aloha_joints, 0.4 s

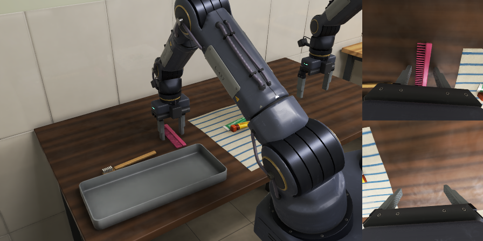R joints -24 35 -43 101 5 47 -15, 461 -279 83, 0 0 -100, 0 -100 0, 110. L joints -5 51 -12 80 -14 49 7, 558 220 14, 0 0 -100, -1 -100 0, 57. Torso joints 503. Base. Camera -273 611 603, 77 -39 -51, -47 -88 -3
[-0.096, 0.891, -0.209, 1.404, -0.248, 0.860, 0.121, 0.52, -0.427, 0.618, -0.748, 1.769, 0.084, 0.818, -0.260, 1.00, 0.503, 0.000, 0.000, 0.000]

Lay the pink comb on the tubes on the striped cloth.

[-0.092, 0.896, -0.209, 1.403, -0.248, 0.854, 0.120, 0.26, -0.427, 0.618, -0.748, 1.769, 0.084, 0.819, -0.260, 1.00, 0.503, 0.000, 0.000, 0.000]
